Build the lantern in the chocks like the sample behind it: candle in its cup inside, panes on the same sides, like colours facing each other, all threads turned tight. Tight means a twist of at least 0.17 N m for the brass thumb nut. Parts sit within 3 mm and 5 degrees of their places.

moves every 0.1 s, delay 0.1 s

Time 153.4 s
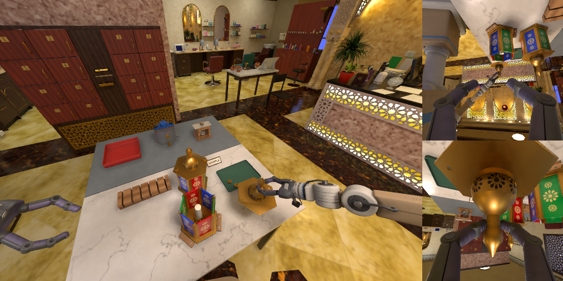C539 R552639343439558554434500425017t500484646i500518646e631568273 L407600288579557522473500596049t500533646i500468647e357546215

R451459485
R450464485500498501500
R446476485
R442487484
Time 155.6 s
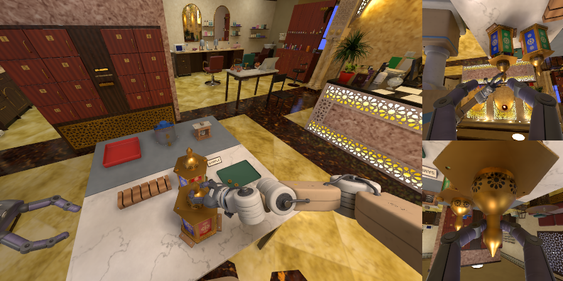C539 R485622325437557553436500423017t500484646i500518646e589586298 L407600288579557522473500596049t500533646i500468647e357546215

R504507499
R503507499500499501500
R502506498
R502505498
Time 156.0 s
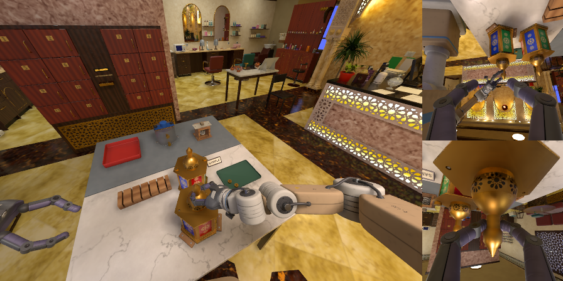C539 R486626325435557551437498422017t500484646i500518646e591587297 L407600288579557522473500596049t500533646i500468647e357546215

R501502498
hold
hold
hold
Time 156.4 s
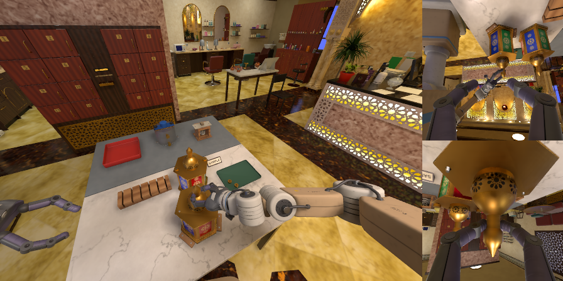C539 R486627325435557551437498422017t500484646i500518646e592589296 L407600288579557522473500596049t500533646i500468647e357546215

R502500499500500500500
R502502499
R501502498
R501501498
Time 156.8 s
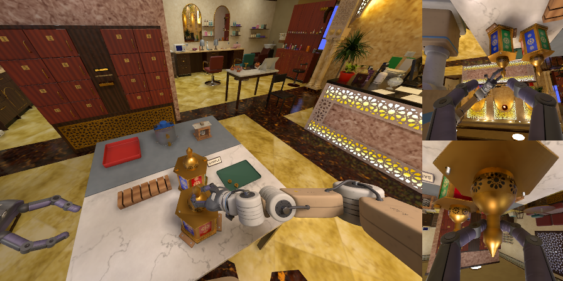C539 R486628325436557551437498422017t500484646i500518646e592589296 L407600288579557522473500596049t500533646i500468647e357546215

R501500499500500500500
hold
R502498498
hold
R501499499t500519492i500472486
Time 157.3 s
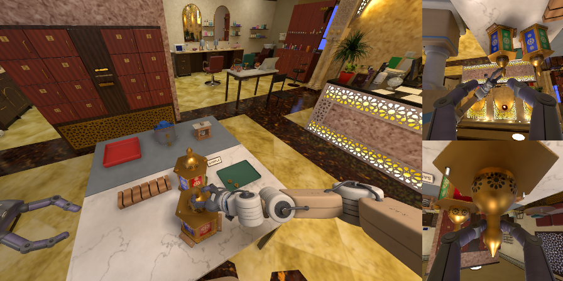C539 R486629325436557551437499422017t500484646i500518646e592589296 L407600288579557522473500596049t500533646i500468647e357546215

R502499498t500506498i500490497
R503498497t500499500i500501500
R505496496t500497500i500503500
R507494495t500496500i500505500
R510491493t500488500i500511500
